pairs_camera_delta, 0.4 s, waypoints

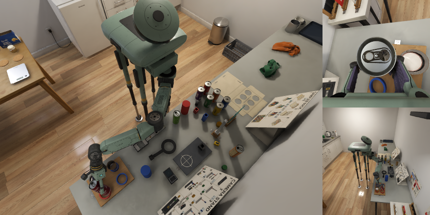R -355 463 940, -4 94 35, -70 -27 66, 51. Base. Camera 1167, -1 -50 -87

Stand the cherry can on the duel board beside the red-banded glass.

position x=+4 y=+16 z=+0 rotation rx=+9.1 ry=-11.9 rz=+8.3 grip=-4 | base forward=+0 left=+0 turn_left=+0.0
